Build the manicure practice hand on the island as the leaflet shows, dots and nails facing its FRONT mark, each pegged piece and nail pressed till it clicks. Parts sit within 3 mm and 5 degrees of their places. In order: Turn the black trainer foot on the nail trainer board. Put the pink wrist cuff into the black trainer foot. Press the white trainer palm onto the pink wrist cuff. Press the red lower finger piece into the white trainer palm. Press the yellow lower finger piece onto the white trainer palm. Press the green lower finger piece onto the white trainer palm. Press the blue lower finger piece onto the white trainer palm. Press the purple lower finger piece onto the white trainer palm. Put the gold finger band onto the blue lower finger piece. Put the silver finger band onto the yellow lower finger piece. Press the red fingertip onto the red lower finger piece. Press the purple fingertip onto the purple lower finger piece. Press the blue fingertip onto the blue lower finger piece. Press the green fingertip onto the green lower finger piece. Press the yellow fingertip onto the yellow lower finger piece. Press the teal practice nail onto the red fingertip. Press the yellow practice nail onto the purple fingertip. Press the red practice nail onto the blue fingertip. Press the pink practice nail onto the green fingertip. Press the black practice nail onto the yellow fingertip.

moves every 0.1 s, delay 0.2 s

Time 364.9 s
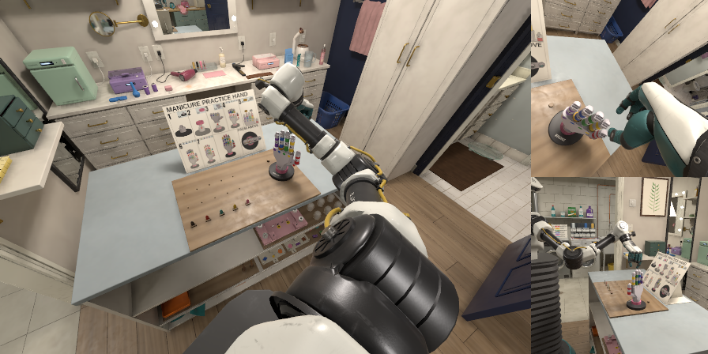C547 R529602408504600497552501585016t515525624i515569626m506543574r490540566l479539560e559589330 E452546

B475525539
B471530546
B472528544
B480520531
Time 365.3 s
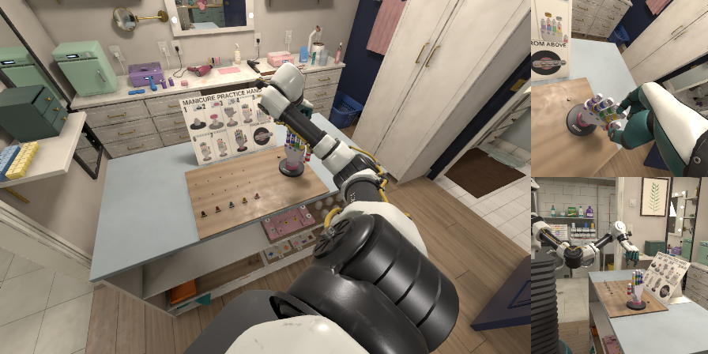C547 R529602406504600497552501585016t515525624i515569626m506543574r490540566l479539560e562588329 E452546

B491509515
hold
hold
hold
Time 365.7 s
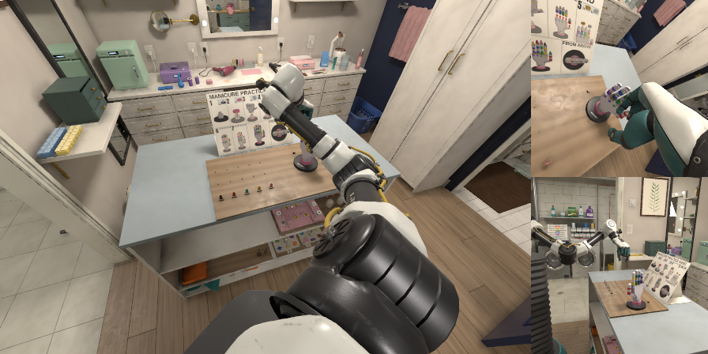C547 R530601409504600498552500585016t515525624i515569626m506543574r490540566l479539560e560589333 E452546

R497494495
hold
hold
hold
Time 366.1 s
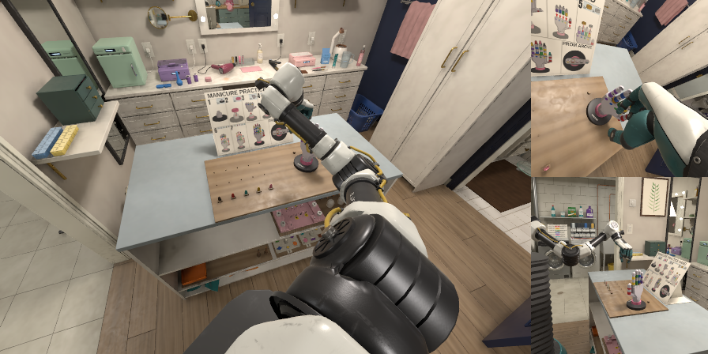C547 R529602407504600497552501585016t515525624i515569626m506543574r490540566l479539560e559589329 E452546

hold
hold
hold
R496493496501496499500t500505500i500495500
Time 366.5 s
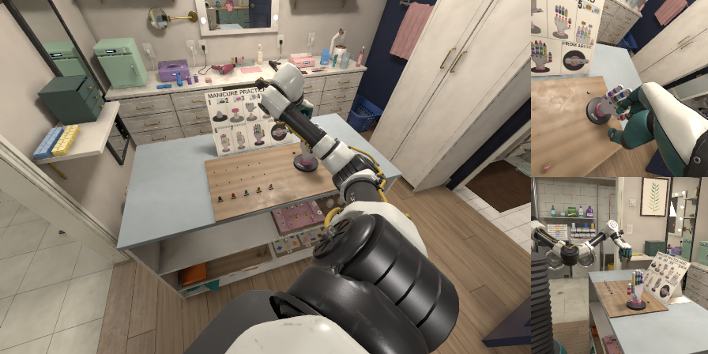C547 R529602408504600497552501585016t515525624i515569626m506543574r490540566l479539560e559589330 E452546

R490491492502492498500
R480497486502488497500t500505500i500494500
R470508480502485496500t500501500i500498500
R463519475503483495500t500505499i500494499m500500499r500501499l500500499
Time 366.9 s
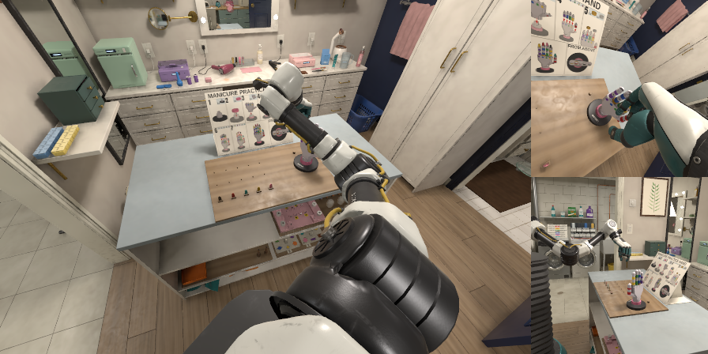C547 R526600405507600499544498590009t515530624i516564626m506543574r490540566l479539560e560589329 E452546

R460527473504481495500t500502500i500498500m500500501r500501500l501500500
R460531473503482496500t500503499i500495499m500501500r500500499l500500499
R461534474502484496500t500498500i500501500m500500501r500500501l501500500
R463536475502487496500t500500501
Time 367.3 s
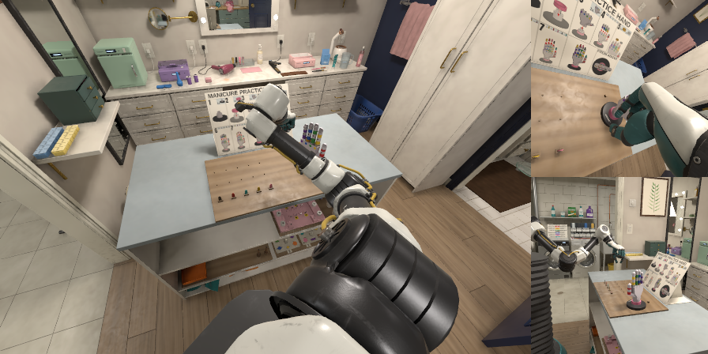C547 R513609397512599505523492597004t515532624i516561625m506543574r490541566l479539559e556599325 E452546

R464538476503487497500t500500501
R466540477503487497500
R468542477502486496500
R470543478502486496500
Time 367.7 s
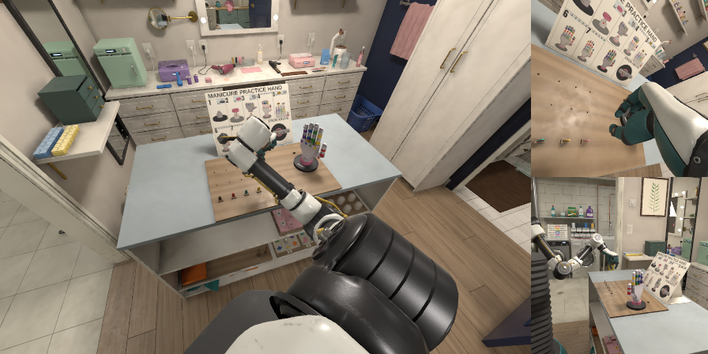C547 R498625387516598512502488599004t515532625i516561625m506543574r490540566l479539559e540620309 E452546

R471544480502487497500
R476543483503488497500
R480540486502489498500
R488532491502492498500
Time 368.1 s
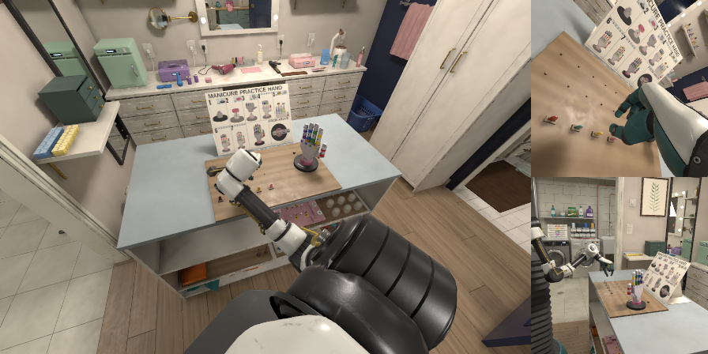C547 R487643380518597518484485598004t515533625i516561625m506543574r490540567l479539559e531630293 E452546

R495522496501495499500
R499511498
hold
hold
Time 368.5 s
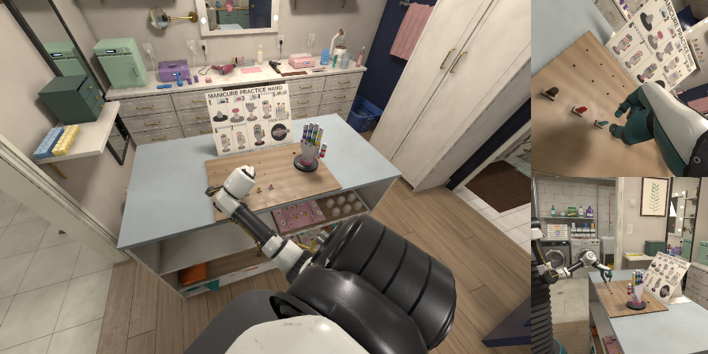C547 R484653378519596520475484596004t515533625i516561625m506543574r490540567l479539559e531632287 E452546

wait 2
R500503501
R500507502
R500510502
R499509501
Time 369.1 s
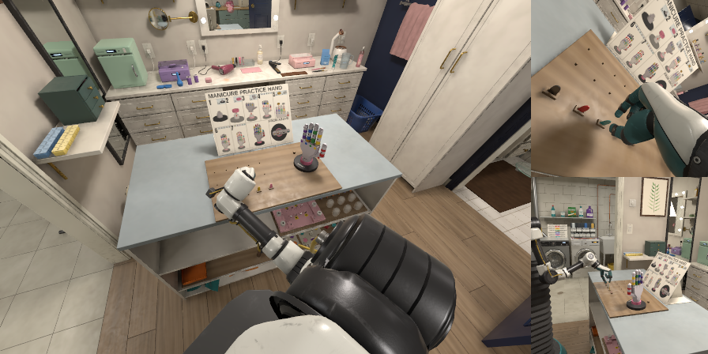C547 R484654379519596520475484596004t515533625i516561625m506543574r490540567l479539559e531632287 E452546

R499506499
hold
hold
R500498499
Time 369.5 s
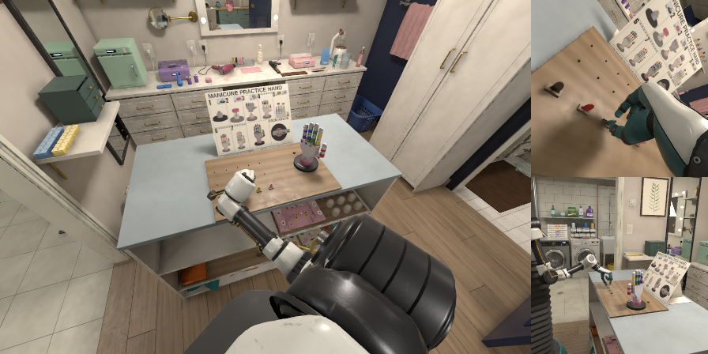C547 R484658379519596520475484596004t515533625i516561625m506543574r490540567l479539559e531632286 E452546

hold
Rt500506499i500496500
hold
Rt500505500i500496500
Rt500504500i501495500
hold
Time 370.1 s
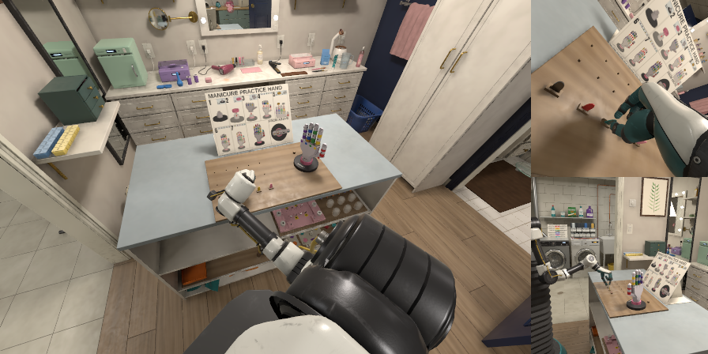C547 R484658379518596520475484596000t515537624i516558625m506543574r490540567l479539559e531632286 E452546

Rt500504500i501495500
Rt500501499i500498499r500500499
Rt501505498i501494498m500500499r500500498l500500499
R500495499t501510496i501491496m500500497r500500497l500500497
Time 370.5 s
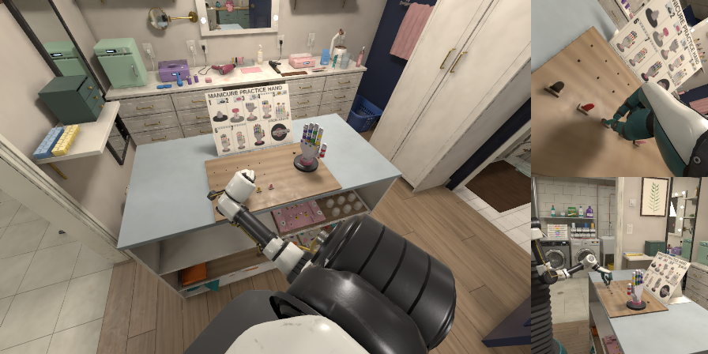C547 R484658379518596521475484596000t515540625i517554626m506543574r490540566l479539559e531632286 E452546

R500489499t501511496i502490496r500500497
R500477500500502500500m500500497r500500497l501500497
R502466501499506500500m500500497r500500497
R511458504498511500500m500500497r500500497l500500498
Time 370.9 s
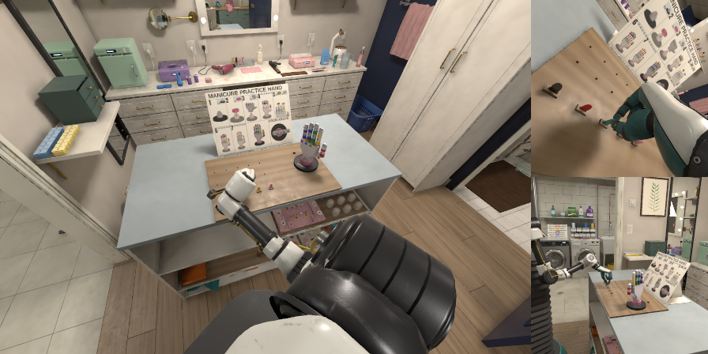C547 R484654379519596520476484596000t515541624i517553625m506543571r490540563l479539556e531632287 E452546

R524455508497515499500m500500497r500500497l500500498
R538458512496518499500
R547464515495519499500m500500497r500501497l500501498
R552469517495520499500
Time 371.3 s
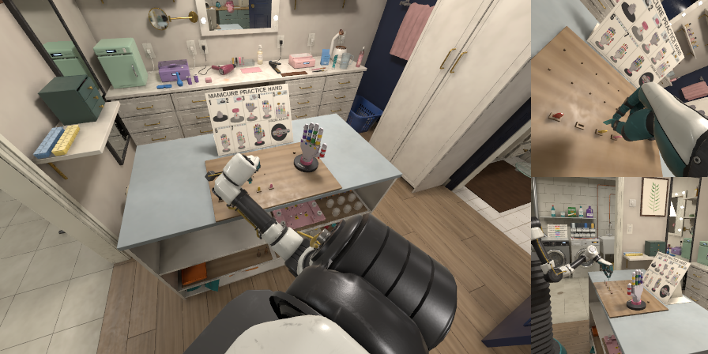C547 R490640381521597515491487599000t515541624i517553625m506543568r490540560l479539554e531629294 E452546

R552472518495520498500m500500497l500501498
R552473519496519498500
R552474521496518498500m500501498r499501499l500501499
R553475522498517499500
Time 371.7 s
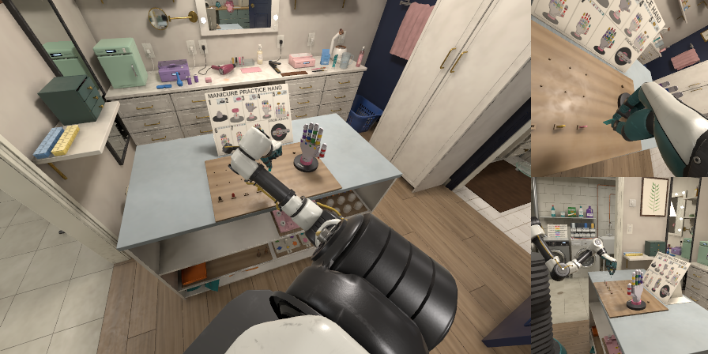C547 R510629388525597502517494598000t515541624i517553625m506543565r490541557l479541552e544619310 E452546

R553477523500515499500
R552478524502514499500m500501499r500502499
R551479524503515498500
R551479526505516498500
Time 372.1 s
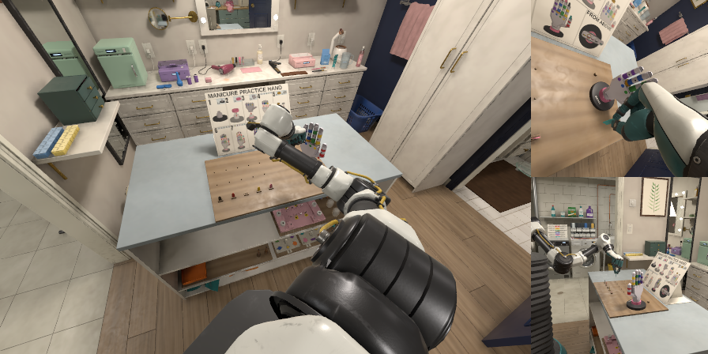C547 R531620396526597494539495592000t515541624i517553625m506544563r490542557l478541551e563600321 E452546

R550481528505516498500
R549485529506516498500
R546494528505516498500
R536504521505514498500
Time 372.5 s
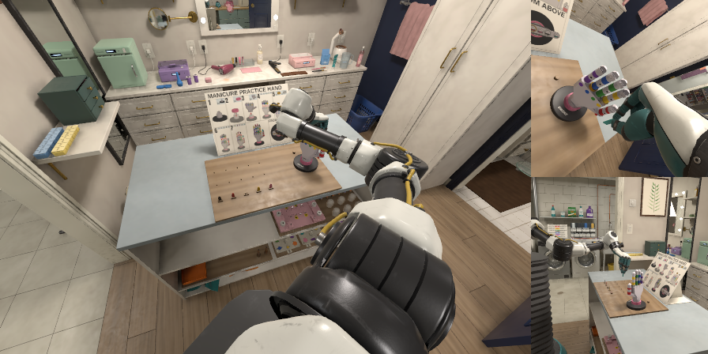C547 R551613407526596494557490581000t515541624i517553625m506545563r490543556l478542551e575579326 E452546

R519514510503510499500
R506514502502505498500
hold
R499501498t502510497
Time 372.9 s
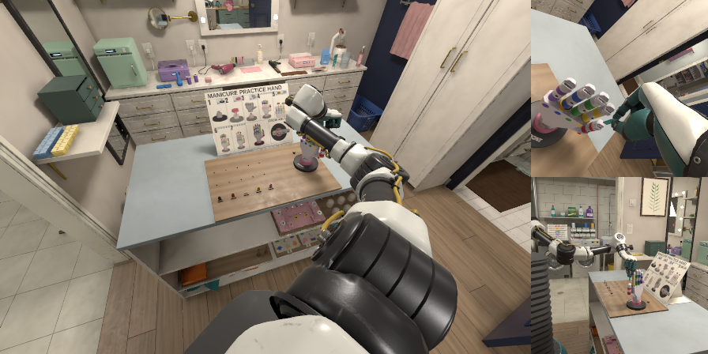C547 R564615415526596494570485570000t515541624i517553625m506545563r490543556l478542551e568585327 E452546

hold
hold
hold
R500501497501503499500
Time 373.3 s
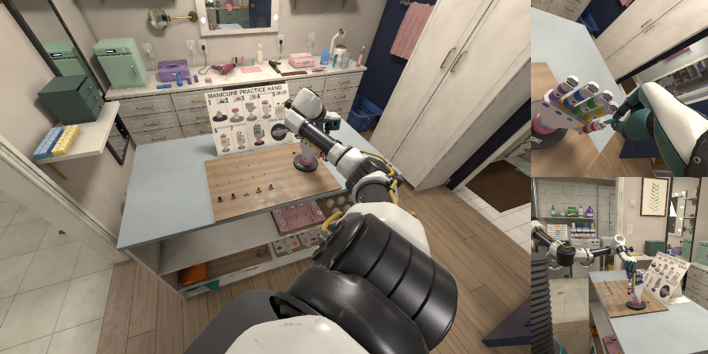C547 R564617415528596494571484569000t516541624i517553625m506545563r490543556l478542551e566588327 E452546

R500504495502506499500
R500507495501505499500
R500507497
R500508498
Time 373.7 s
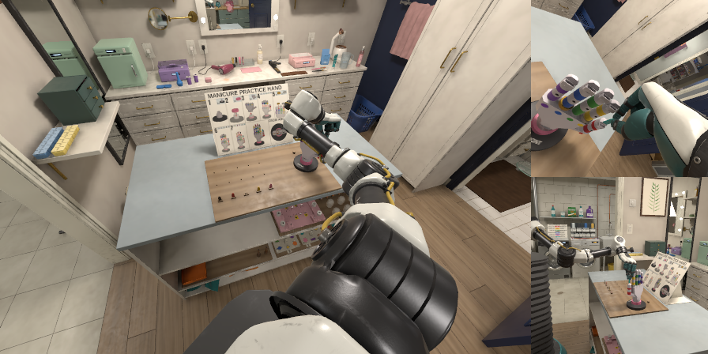C547 R564619414528596494574482565000t516541624i517553625m506545563r490543556l478542551e564590326 E452546

R499507498
hold
R500503498
hold
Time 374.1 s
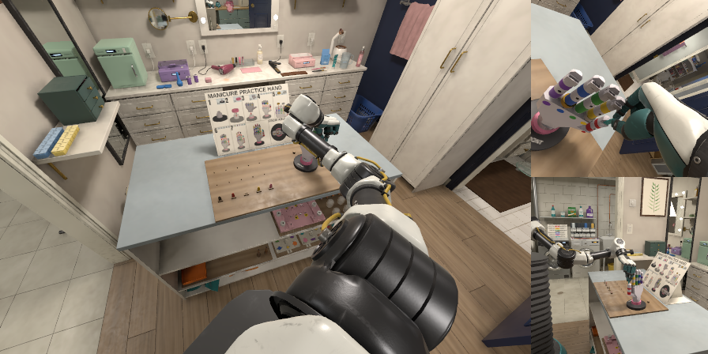C547 R564621414529596494574482565000t515542624i517554625m506545563r490543556l478542551e564592326 E452546

hold
hold
R499504498
R499505499
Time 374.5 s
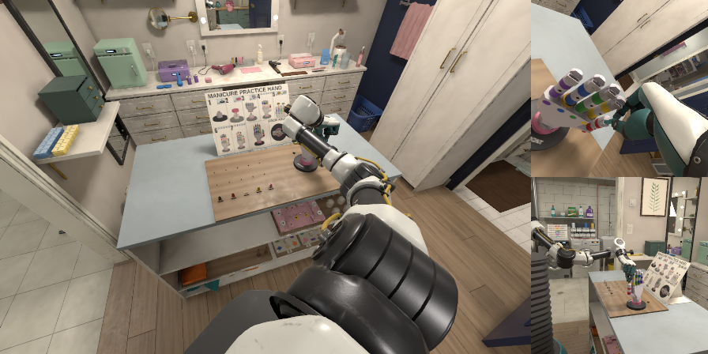C547 R564621414529596494574482565000t515542624i517554625m506545563r490543556l478542551e564592326 E452546

R499505498
R498504498
R498504497t503508497i501489496
hold
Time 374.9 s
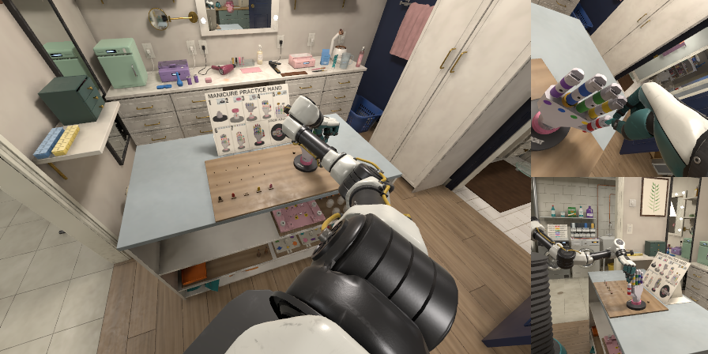C547 R564622414529596495574482565000t515542624i517554625m506545563r490543556l478542551e563593326 E452546

R500501497
R501501497
hold
R501501498
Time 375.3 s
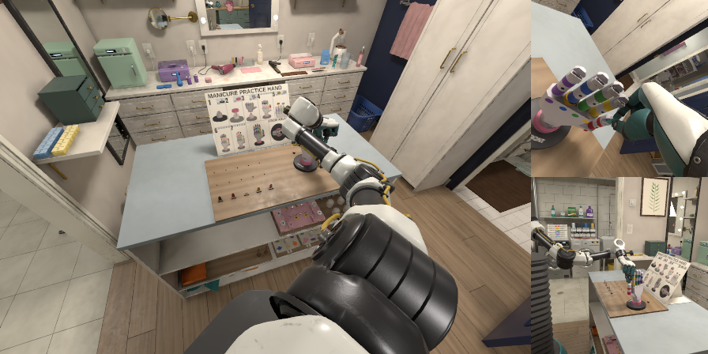C547 R564622414529596495574482565000t515542624i516554625m506545562r490543556l478542551e564593326 E452546

R501501499
R500501500
hold
hold
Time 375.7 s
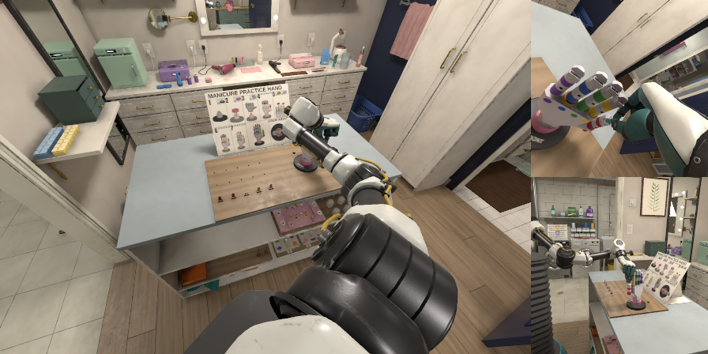C547 R564622414529596494574482565000t515541624i516553625m506545562r490543556l478542551e564592326 E452546

hold
R499501498
hold
hold
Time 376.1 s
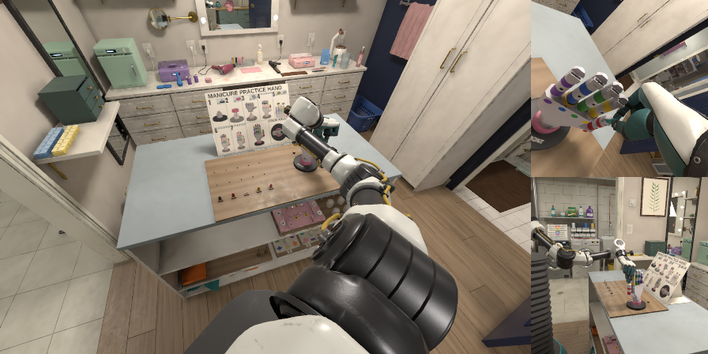C547 R564622414529596494574482565000t515541624i516553625m506545562r490543556l478542551e564592326 E452546

hold
R499498498
R499496499
R500496499
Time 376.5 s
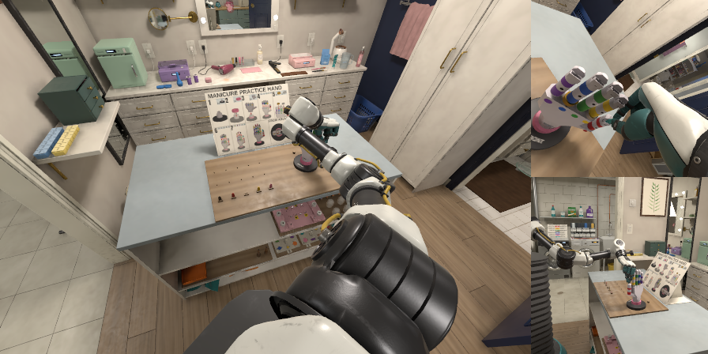C547 R564622414529596494574482565000t515541624i516553625m506545562r490543556l478542551e564592326 E452546

hold
hold
hold
hold
